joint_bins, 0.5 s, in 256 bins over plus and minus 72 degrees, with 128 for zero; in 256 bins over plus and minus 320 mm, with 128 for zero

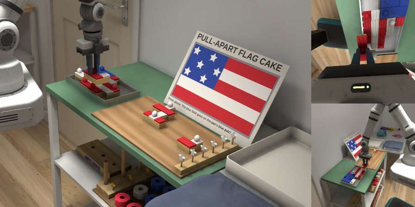R joints -26 30 129 -1 21 -75, 419 176 124, 0 -1 -100, 98 22 0, 17. Torso joints 583. Base. Camera -118 -1354 803, 42 79 -45, 89 -44 5

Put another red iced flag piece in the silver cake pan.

103 137 109 128 138 153 0 128 128 128 128
